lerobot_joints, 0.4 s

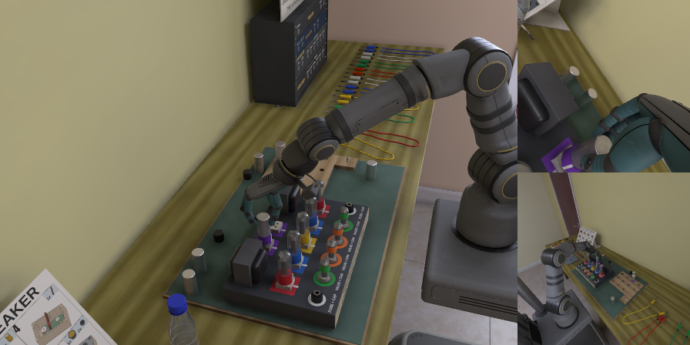R joints -32 15 0 100 -23 31 34, 501 244 127, 2 -2 -100, 97 24 1, 21, tips 13 21 105, 19 54 105, 3 57 105. Torso joints 460. Base. Camera 194 988 781, 32 -77 -55, -94 -35 -5
{"j1.pos": -32.1, "j2.pos": 15.3, "j3.pos": -0.5, "j4.pos": 99.7, "j5.pos": -23.0, "j6.pos": 31.0, "j7.pos": 33.7, "grip.pos": 27, "thumb_x.pos": 13.5, "thumb_y.pos": 21.3, "thumb_z.pos": 104.6, "index_x.pos": 18.5, "index_y.pos": 54.0, "index_z.pos": 105.2, "middle_x.pos": 3.4, "middle_y.pos": 56.6, "middle_z.pos": 105.5, "t1.pos": 459.7, "forward.pos": 0.0, "left.pos": 0.0, "turn_left.pos": 0.0}

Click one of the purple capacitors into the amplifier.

{"j1.pos": -30.3, "j2.pos": 14.0, "j3.pos": 1.0, "j4.pos": 97.5, "j5.pos": -19.1, "j6.pos": 34.3, "j7.pos": 29.8, "grip.pos": 43, "thumb_x.pos": 13.4, "thumb_y.pos": 16.2, "thumb_z.pos": 104.6, "index_x.pos": 18.0, "index_y.pos": 61.4, "index_z.pos": 105.1, "middle_x.pos": 3.2, "middle_y.pos": 62.0, "middle_z.pos": 105.4, "t1.pos": 459.7, "forward.pos": -0.1, "left.pos": 0.0, "turn_left.pos": 0.0}
